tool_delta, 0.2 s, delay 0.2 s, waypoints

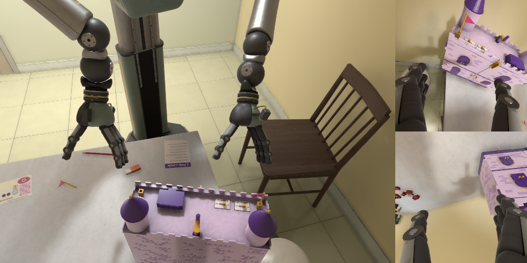R -249 566 420, -6 79 -61, 99 -1 -11, 126, tips 0 -76 145, 23 75 146, 0 74 147, -23 74 147. L 148 583 450, -8 67 -74, -95 -28 -15, 126, tips 0 76 145, 23 -74 147, 0 -74 147, -23 -74 147. Camera 883, 3 73 68, 100 -4 0

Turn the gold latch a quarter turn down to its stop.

done
